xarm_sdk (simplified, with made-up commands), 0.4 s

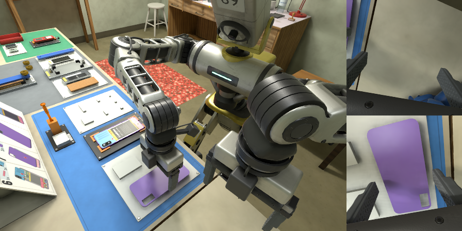R 449 56 43, 0 0 -100, 12 99 0, 85. L 450 250 177, 0 0 -100, 0 100 0, 110. Base. Camera 661 275 523, -56 -49 -66, -68 73 4
right.set_servo_cartesian([448.7, 55.8, 43.0, -179.8, -0.1, 172.9])
right.set_gripper_position(660)
left.set_servo_cartesian([450.1, 250.1, 176.9, -180.0, 0.0, -179.9])
left.set_gripper_position(850)
base.move(0.0, 0.0, 0.0)

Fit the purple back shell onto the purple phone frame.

right.set_servo_cartesian([448.7, 54.8, 23.2, -179.8, -0.1, 172.9])
left.set_servo_cartesian([450.1, 250.2, 176.9, -180.0, 0.0, -179.9])
base.move(0.1, 0.1, 0.0)
